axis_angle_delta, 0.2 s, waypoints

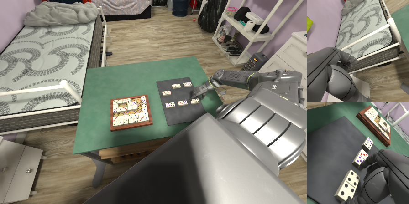R 314 -528 765, 0 0 -100, 42 91 0, 46, tips 13 0 104, 13 79 105, 6 37 62, -9 34 56, -18 33 49. L 433 364 1135, 0 0 -100, -100 0 0, 81, tips 13 10 103, 18 -89 104, 3 -90 105, -11 -90 102, -24 -88 86. Base. Head -35 57. Camera 109 -41 1417, 45 -31 -84, -57 -82 0

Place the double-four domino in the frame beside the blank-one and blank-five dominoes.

right position: 0.0 0.0 0.0; rotation: -0.04 -0.90 -0.43 0.1; gripper: 4.6; thumb: 0.0 0.0 0.0; index: 0.0 0.0 0.0; middle: 0.0 0.0 -0.1; little: 0.0 0.0 0.0
left position: 0.0 0.0 0.0; rotation: -0.99 0.12 0.04 0.1
base: 0.0 0.0 0.0
